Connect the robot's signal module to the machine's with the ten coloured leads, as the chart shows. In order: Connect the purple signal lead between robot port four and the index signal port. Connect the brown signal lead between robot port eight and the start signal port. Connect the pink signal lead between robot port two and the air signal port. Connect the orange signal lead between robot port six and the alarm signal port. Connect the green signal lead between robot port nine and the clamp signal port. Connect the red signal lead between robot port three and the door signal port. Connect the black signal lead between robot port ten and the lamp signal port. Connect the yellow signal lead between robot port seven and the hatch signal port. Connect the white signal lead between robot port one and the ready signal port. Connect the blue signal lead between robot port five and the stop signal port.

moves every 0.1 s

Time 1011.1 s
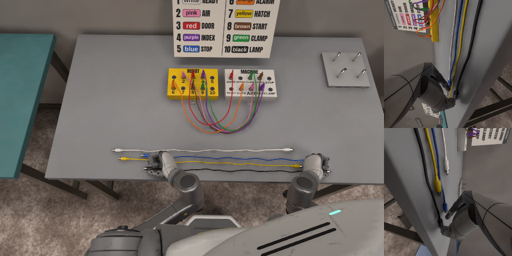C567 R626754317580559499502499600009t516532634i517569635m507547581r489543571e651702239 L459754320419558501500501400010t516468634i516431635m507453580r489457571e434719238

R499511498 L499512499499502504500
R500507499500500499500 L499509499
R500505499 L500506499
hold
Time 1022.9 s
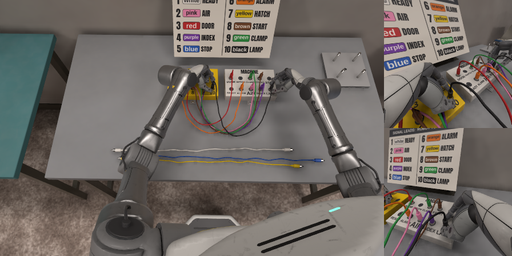C567 R585744404441581501501499600012t515530634i516570635m507547572r489544565e625704290 L520745406554582481466501406012t515470634i516431636m507453583r489457572e458701308

Ri500500501r500498507 Lt500499500
Rt500502500m500501504
R500498499m500500502r500500503 L499499499m500500499
R502494499m500500502 L497494499
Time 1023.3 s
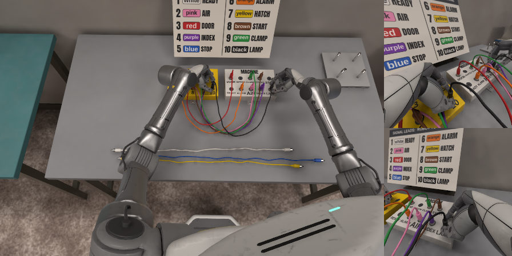C567 R585744405441581501501499600010t516532634i517569636m507547577r489543571e625704290 L520744406554582481466501406010t515468634i517432636m507453582r489457572e458702308

R504487499m500500502 L494486499m500500499r499499500
R507479499m500500502 L490475499t500499501m500500499
R509472499m500500502 L486466499500500501500m500500499r500500499
R509469498500500497500 L483458498501499505500t500499500m500500499
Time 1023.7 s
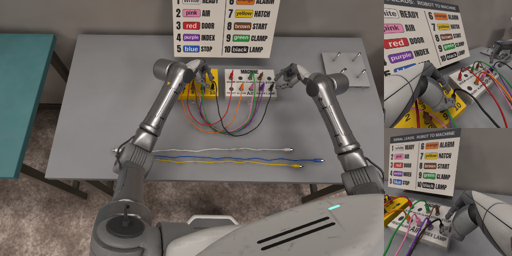C567 R588737405441581501502499600010t516532634i517569636m507547580r489543571e628702290 L517736406554582481466500406009t515468635i517432636m507453581r489456572e454701308

R509468497500500493500 L481456494502498510500
R511464491500500488500 L473460485503497514500
R513462483500500484500 L466468475503497516500
R510470469500500482500 L462481465502497517500
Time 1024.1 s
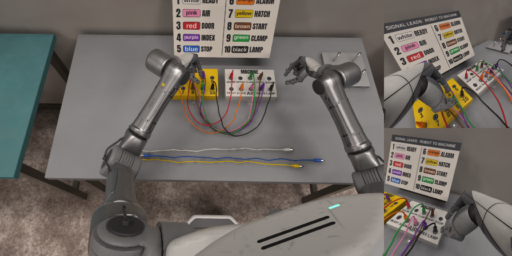C567 R594721400457590502502499600010t516532634i517569636m507547580r489543571e634698290 L504720399536592487471498404009t516467634i517432636m507453581r489456571e444700305

R506481458499500482500 L461493459502496517500
R503493451499499482500 L460500456502496517500
R501500450499499482500 L461503456502497517500
R500504450499499482500 L461503457502497517500
